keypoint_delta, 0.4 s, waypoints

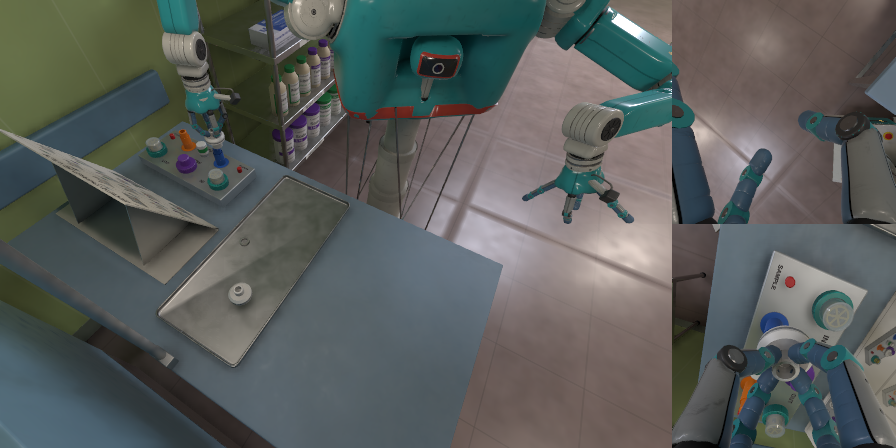R -312 556 712, 1 100 -1, -82 0 -57, 14, tips 0 -12 123, 14 0 123, 0 15 123, -13 0 123. L 553 548 450, 32 92 -23, -66 4 -75, 36, tips 0 25 124, 96 0 108, 0 -24 123, -96 0 108. Base. Camera 1578, 3 81 59, 100 -3 0

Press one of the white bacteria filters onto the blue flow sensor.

R485515518489499491510499508t500521486i471500479m500469478r528500481 L499501502498499494504500500i499500500m500499500r500500500 B500500500
